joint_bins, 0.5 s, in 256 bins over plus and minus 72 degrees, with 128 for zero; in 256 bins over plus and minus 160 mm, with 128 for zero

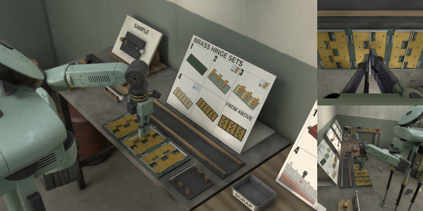R joints -77 101 73 124 71 97 -48, 592 84 59, 0 0 -100, -3 -100 0, 3. Torso joints 570. Camera -57 -908 1025, 48 65 -59, 78 -62 -5

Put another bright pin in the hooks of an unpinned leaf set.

128 126 131 129 131 126 127 0 128
